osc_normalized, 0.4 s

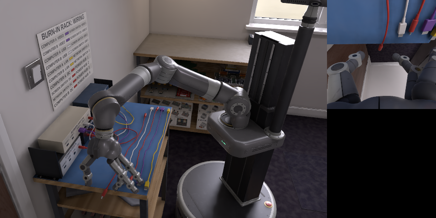R 737 186 47, 14 27 -95, -82 58 4, 78, tips 0 -59 176, 30 124 157, 0 42 178, -30 124 157. Base. Camera 811 855 756, -34 -78 -52, -92 38 3

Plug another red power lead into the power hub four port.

[-0.009, -0.027, -0.033, 0.176, -0.091, -0.028, 0.43, 0.000, 0.081, 0.000, 0.000, 0.000, 0.000, 0.000, -0.091, 0.001, 0.000, 0.000, 0.000, 0.000, 0.000, 0.000]
